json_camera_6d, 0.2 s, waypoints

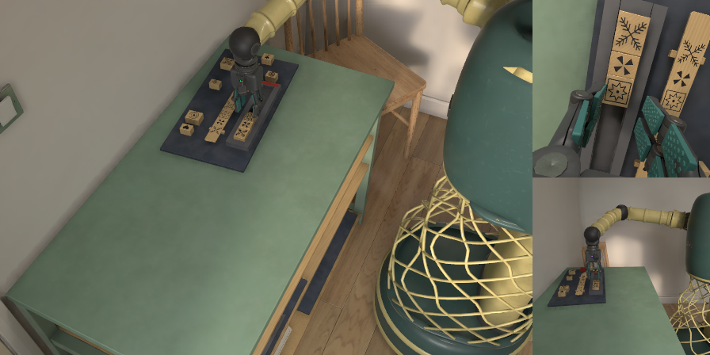R -52 -217 1741, 3 63 77, -91 -31 28, 48. Camera 1272, -3 -64 -77
{"arm": {"position": [-0.052, -0.217, 1.741], "rotation": [-0.418, 0.710, -0.567, -0.908, -0.308, 0.284], "gripper": 0.048}}

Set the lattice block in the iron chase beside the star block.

{"arm": {"position": [-0.063, -0.255, 1.760], "rotation": [-0.617, 0.619, -0.485, -0.786, -0.463, 0.409], "gripper": 0.048}}
